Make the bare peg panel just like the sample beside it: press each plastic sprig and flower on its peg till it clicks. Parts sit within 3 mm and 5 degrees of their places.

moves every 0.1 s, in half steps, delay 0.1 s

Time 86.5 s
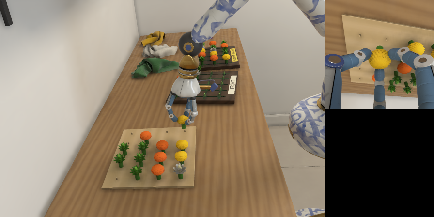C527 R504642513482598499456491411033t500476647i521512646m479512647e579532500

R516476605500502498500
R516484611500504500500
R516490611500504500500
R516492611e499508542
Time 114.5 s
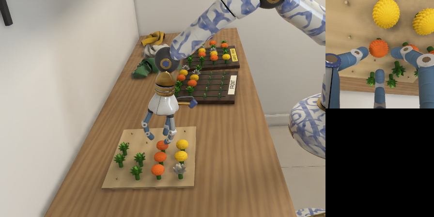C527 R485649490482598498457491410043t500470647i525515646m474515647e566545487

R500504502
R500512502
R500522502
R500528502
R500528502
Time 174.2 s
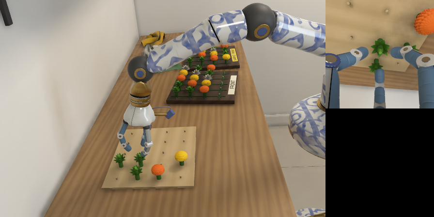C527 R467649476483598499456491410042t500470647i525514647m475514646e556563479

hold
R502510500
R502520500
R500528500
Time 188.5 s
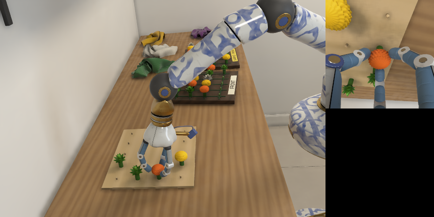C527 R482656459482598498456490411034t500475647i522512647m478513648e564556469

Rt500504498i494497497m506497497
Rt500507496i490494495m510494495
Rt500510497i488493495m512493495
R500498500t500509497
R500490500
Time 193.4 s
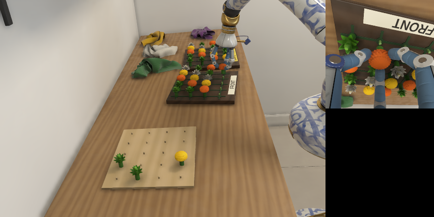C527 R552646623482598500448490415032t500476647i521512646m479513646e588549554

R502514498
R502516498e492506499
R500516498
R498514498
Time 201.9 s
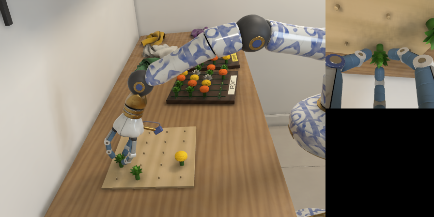C527 R452656478462593497459481411030t500477646i520511646m481511647e553570479

R500478500m511493495e504492494
R502466502e506486494
R506456504
R520446526
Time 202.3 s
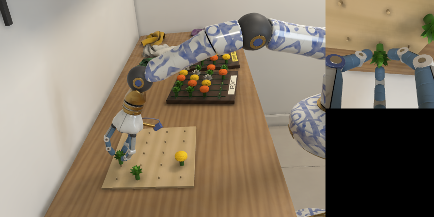C527 R452651478462592497459481411030t500478646i520512646m481511647e554567479

R536446551
R553458572500502500500t500509497i490494495m512493494
R562474585t500510496i488493494m514492493
R568484591500502498500t500511495i487492493m515491492
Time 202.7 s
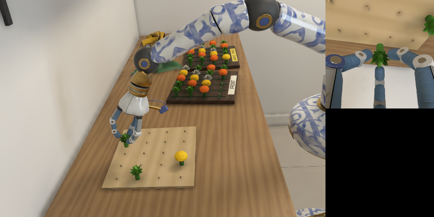C527 R461641490461592498459481411029t500478646i520511646m481511647e562551484

R568490591t500512495i486492493m516491492
R567492593500502498500e535452541
R567494593
R568494591500502498500
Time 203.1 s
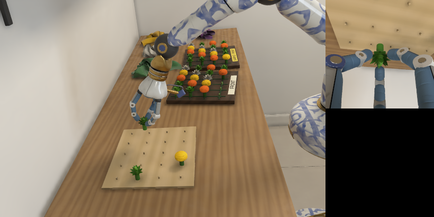C527 R476639509461592498458480411029t500478646i520511646m481511647e570540494

R568494591500502498500
R567494593500504498500t500510497i489493495m513492494
R567494593t500508497i491494496m511494495
R567496593
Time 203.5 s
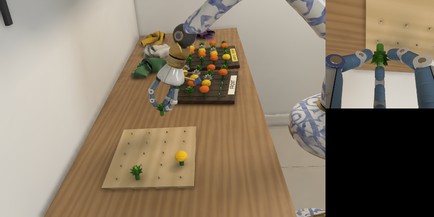C527 R492637531462592499456480412029t500478647i520511646m481511647e577533505

R570498591500502498500
R570498591
R568498591502504498500e527488536
R568498591e524490534
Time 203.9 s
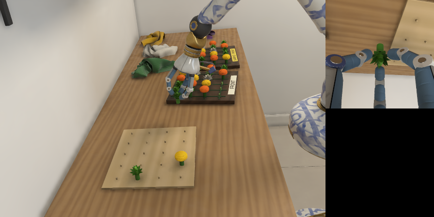C527 R507637550462593500454481413029t500478646i520511646m481511647e584529514

R568500591500502500500e523494538
R567500593500502500500
R567500593500502498500
R568502591500502498500
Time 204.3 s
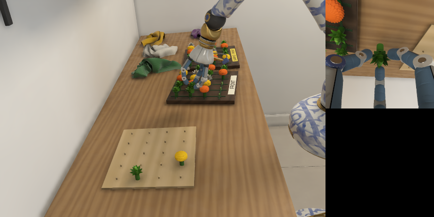C527 R521637569462593500453481414029t500478646i520511646m481511647e590528523

R570504591500504498500
R569502593
R568502591
R568504591500502500500
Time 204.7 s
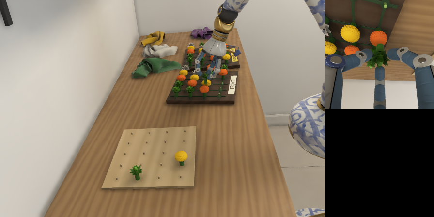C527 R534637586463593501452481414029t500478646i520511646m481511647e593530533

R568510589
R560520581502502500500
R547530566
R529534542t500509496i489494495m511493495
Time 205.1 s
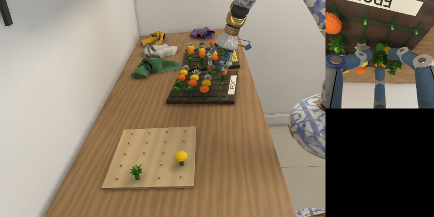C527 R547641604463593501451482415029t500478646i520511646m481511647e596535543

R515532519t500508497i490494496m510493496e492518522
R504518506
R500506500m511493495
hold
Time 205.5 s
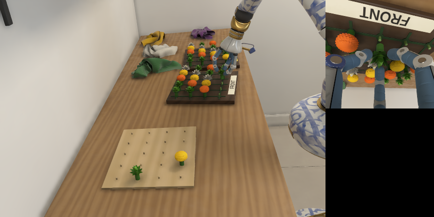C527 R550646608463593502451482415029t500478646i520511646m481511647e595537546

hold
R500506498
R500514498
R500516500
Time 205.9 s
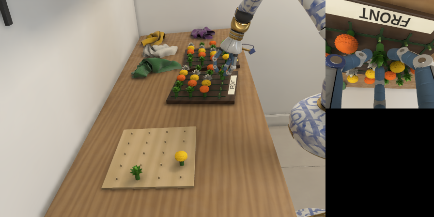C527 R550647608463593502451482415029t500478646i520511646m481511647e595538547

R500514500
R500514500
R500514500
hold
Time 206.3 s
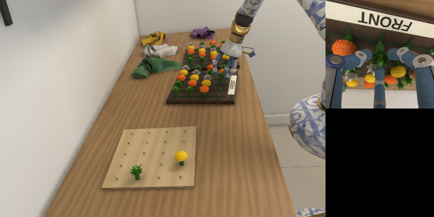C527 R550650608463593502451482415029t500477646i520511646m481511647e595539548

hold
hold
R500514500t500512495i486491493m515491492
R500528500t500514494i484490492m517490491
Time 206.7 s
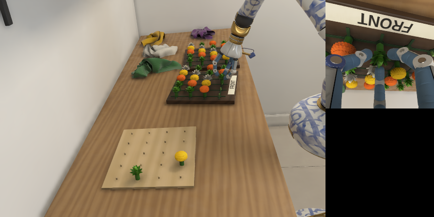C527 R550652608463593502451482415029t500478646i520511646m480511647e595540549

R500524500
Rt500515493i482489491m521488489
R498506498t500516492i480488489m523487487
R498494498t500518491i478486487m526485485
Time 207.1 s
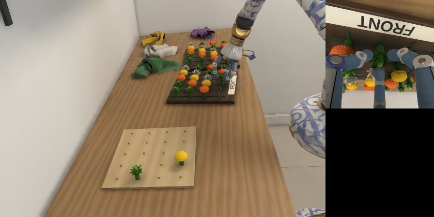C527 R550652608462593502451482415028t500479646i519512646m480511646e595540549

R498492498
Rt500516493i481489490m521488489
Rt500518492i478488488m522488488
Rt500519491i477488487m523487487
Rt500515494i482491491m518490491
Rt500505498i494497497m506497497
Rt500499500i501500500m499500500
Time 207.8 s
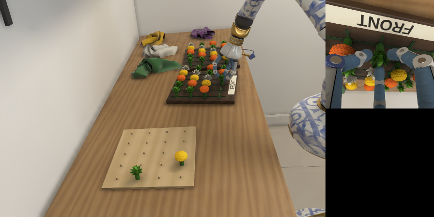C527 R550652608463593502451482415029t500477646i520511646m481510646e595540549

Rt500499500i501501500m499501500
Rt500499500i501501500m498501500
Rt500499500i501501500m498502500
Rt500496499i503502500m495503500
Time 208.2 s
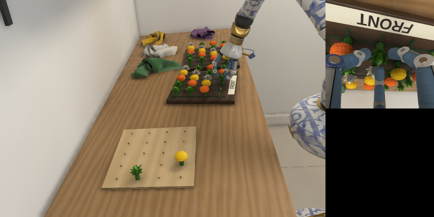C527 R550651608463593502451482415033t500475647i522512646m479511646e595540549

Rt500495499i503503500
Rt500497500i503502500m496502500
hold
R502496500m499501500
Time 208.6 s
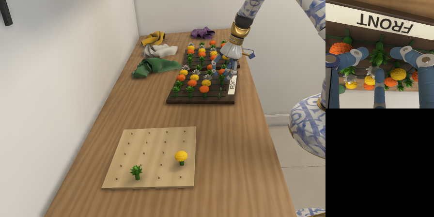C527 R550651608463593502451482415042t500471646i525514646m475514646e595540549

R500484498
R497470492
R482466469
R468468442
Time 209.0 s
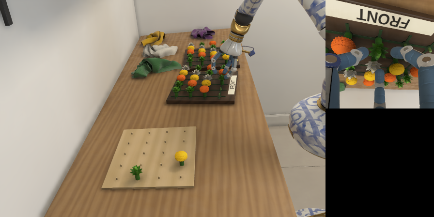C527 R549646605463593502451482415043t500471647i525514646m475514646e595536545

R454476420
R448484410498498498500
R447492406e482480443
R447496404498498498500
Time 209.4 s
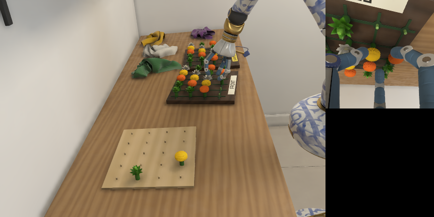C527 R538643587464593502451482415043t500471647i525514646m475515646e593531533

R445496404500498498500
R445494406500498496500
R445496404498498496500
R447498404498496496500
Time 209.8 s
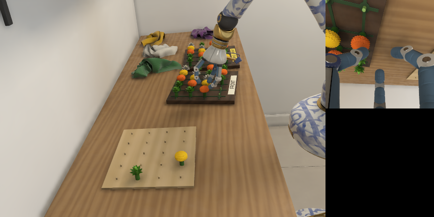C527 R525642564466594501452483414043t500471647i525514646m475515646e590528522

R447496406
R447496404500498496500
R445498404500498496500
R445500404500498496500e474508446
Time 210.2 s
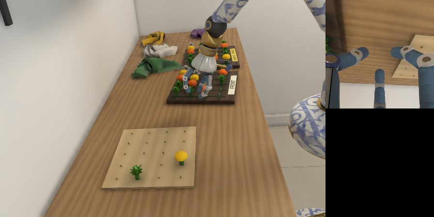C527 R515641547468595501453485413043t500471647i525514646m475515646e586528512

R447500406498498496500e472510444
R447500404498496496500
R447500404
R445500406500498498500
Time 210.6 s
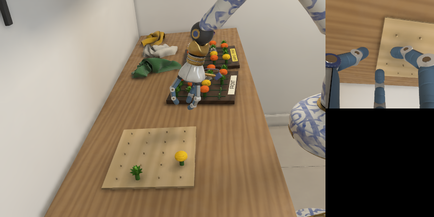C527 R502642524471596500454486412043t500471647i525514646m475515646e580530501

R447502406500498496500
R447502404500498496500
R447502404500498498500
R447502404500498498500e472534446
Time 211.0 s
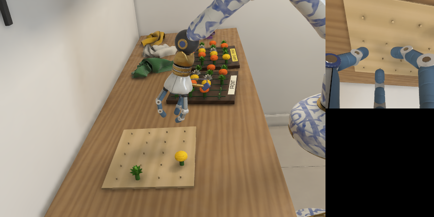C527 R491642504474597500455488412043t500471647i525514646m475515646e574536490

R447504406500498498500e472540446
R447506406500496498500e471542452
R447504404e471546456
R447504406498498500500e471550458
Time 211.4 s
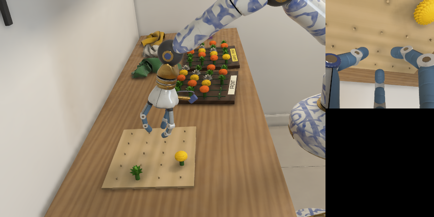C527 R481643486476597500456489411043t500471647i525514646m475515646e568545479

R447506406498498498500e469558460
R447508408e466562465
R452512416
R461516429500500502500
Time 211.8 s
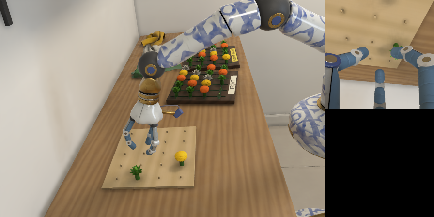C527 R470645467478598499457489411043t500471647i525514646m475515646e561558471

R473518452
R484520473
R493512489
hold
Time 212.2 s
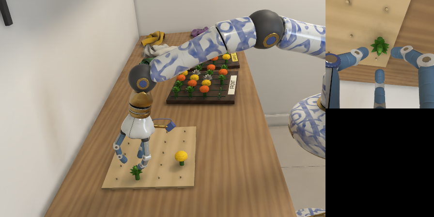C527 R466649460477597499457489411043t500471647i525514646m475515646e558566469

hold
hold
R500508502
R500518504
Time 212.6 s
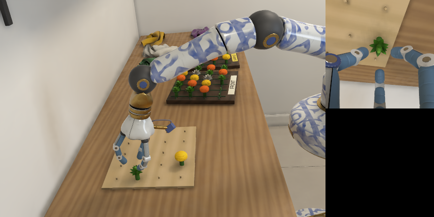C527 R466650460477597499457489411043t500471647i525514646m475515646e558566469

R500528504
R500532502
R500526500
R500516500
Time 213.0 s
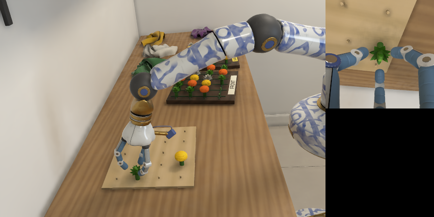C527 R465655460477597499457489411043t500471647i525514646m475515646e557568469

R500506500
R500502500
Rt500503500i498499500m502499500
Rt500505500i496498500m504498500
Rt500505500
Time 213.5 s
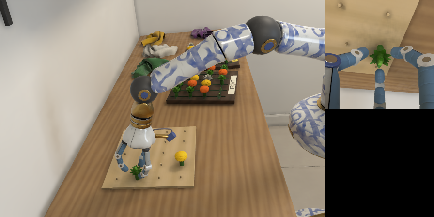C527 R465656460477597499457489411039t500473647i524514646m476514646e557569469

Rt500505500i496498500m504498500
Rt500505500i496498500m504498500
Rt500499500i501500500m501499500
Rt500507497i491494496m509495496
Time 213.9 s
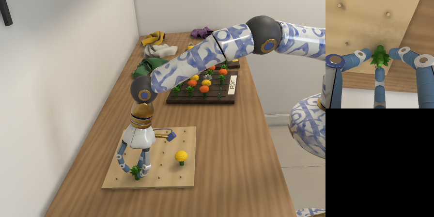C527 R465656460477597499457489411033t500477647i522513647m479513647e557569469

Rt500515493i482489491m518490491
R500498500t500518492i479488489m520488489
R500490500
R500478500t500516493
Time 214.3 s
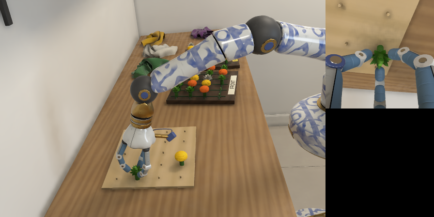C527 R465656460477597499457489411030t500478646i521512646m480512646e557569469

R502466502i480488489m520489489
R504458506i480487489m520488489
R514450523
R527446546t500517492i479487488m521488488
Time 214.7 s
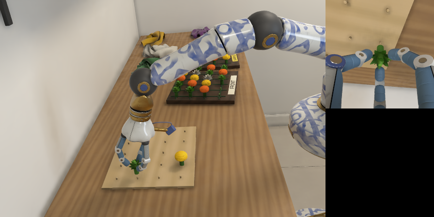C527 R466648461477597499457489411030t500478646i520512646m480512646e559563470

R543456571t500518491i478486487m522487487
R552472586500502498500i477486487e536432527
R555484592
R557490594
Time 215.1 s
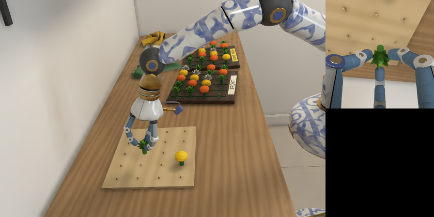C527 R475640476477597499456488411030t500478646i520512646m480511646e567548476

R557492596500502498500
R555492596
R555492594502502498500
R557494594502504498500
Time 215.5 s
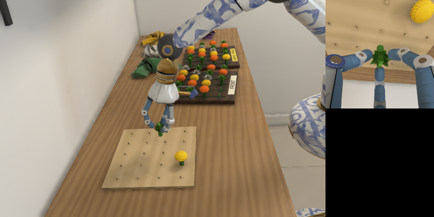C527 R487639496477597499455488411030t500478646i520512646m480511646e573538486

R557494594e525472536
R555494596500502496500
R555496594500502498500
R555496596500504498500
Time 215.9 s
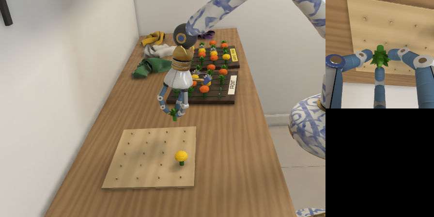C527 R499638516478597500454489412030t500478646i520512646m480511646e579532495

R557496594
R555498594500502498500
R555500594500502498500
R555500596i478485487m523488487
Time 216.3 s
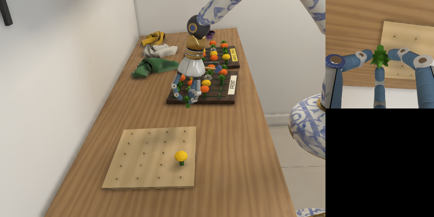C527 R511637536478598500452489413030t500478646i520512646m480511646e584529505

R557500594502504498500e511494535
R557500594e509498535
R555502594e509500539
R557502596500502500500e509504545
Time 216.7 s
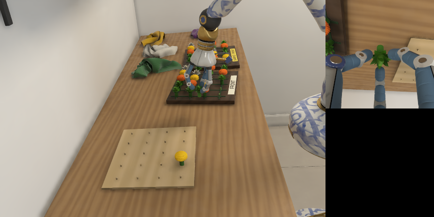C527 R525637559479598501450490414030t500478646i520512646m481512646e586528513

R557502594
R557502594500502498500
R555504594
R553510592502502498500
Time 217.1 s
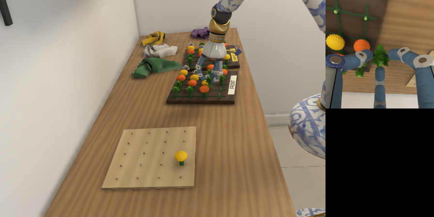C527 R536638576479598501449490415030t500478646i520512646m481512646e588530523

R548522582502502500500
R539532565
R523534540
R511528519
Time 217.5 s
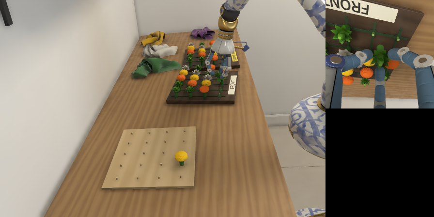C527 R545643592479598501448490415030t500478646i520512646m481512646e587534533

R504516506
hold
hold
hold
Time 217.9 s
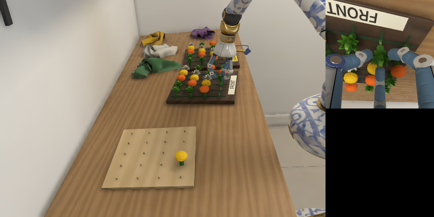C527 R546646593479598501448490415030t500478646i520512646m481512646e587535534

hold
R500508498500500502500
R498516498
R500518500500500502500
R500516500
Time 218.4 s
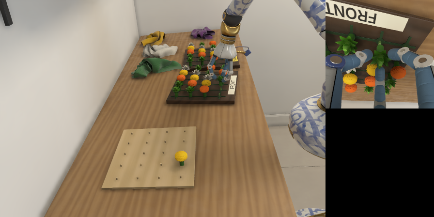C527 R546649593478598501448490415030t500478646i520512646m481512646e587536535

R500516500
R500518500e490510503
R500522500
R500526498
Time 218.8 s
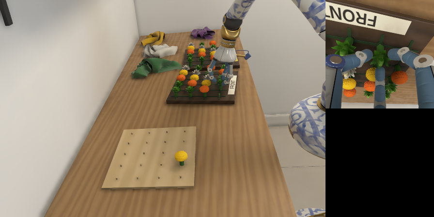C527 R546652593478598501448490415030t500478646i521512646m481512646e585538537

R500524498
Ri477487487m522486487
R498508498
R498494498
